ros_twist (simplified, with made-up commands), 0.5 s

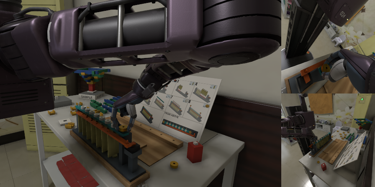R 279 -145 928, -1 0 -100, -48 87 0, 19, tips 12 24 104, 20 55 105, 5 54 105, -8 34 48, -18 34 44. Base. Camera -4 -522 1143, 66 71 -23, 74 -67 2

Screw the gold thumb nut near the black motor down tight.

twist: {linear: {x: 0.000, y: 0.000, z: -0.001}, angular: {x: -0.01, y: -0.02, z: 0.67}}
gripper: {position: 0.026}
thumb: {thumb_x: -0.005, thumb_y: -0.031, thumb_z: 0.006}
index: {index_x: 0.002, index_y: 0.022, index_z: 0.003}
middle: {middle_x: 0.000, middle_y: 0.016, middle_z: 0.003}
ring: {ring_x: 0.000, ring_y: 0.000, ring_z: 0.000}
little: {little_x: -0.001, little_y: -0.002, little_z: 0.000}
cmd_vel: {linear: {x: 0.000, y: 0.000}, angular: {z: 0.000}}
